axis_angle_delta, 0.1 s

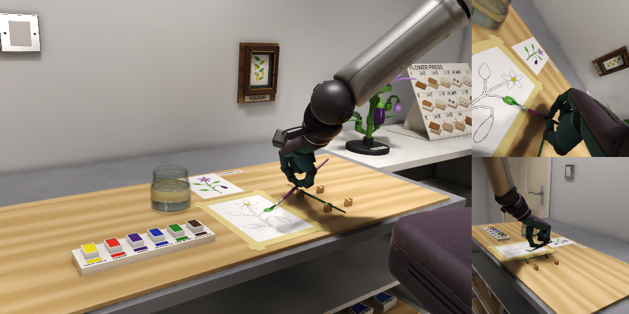R 504 156 46, 11 -26 -96, 94 34 1, 0, tips 17 37 106, 19 53 109, 7 44 65, -10 42 58, -21 40 53. Base. Camera -306 469 359, 94 -20 -28, -19 -98 4

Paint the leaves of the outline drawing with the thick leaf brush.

position: -0.6 0.8 0.0; rotation: -0.37 -0.90 -0.24 0.1; gripper: 0.1; thumb: 0.0 0.3 -0.1; index: 0.1 -0.4 -0.2; middle: 0.0 0.0 0.1; ring: 0.0 0.0 0.0; little: 0.1 0.0 0.0
base: 0.0 0.0 0.0
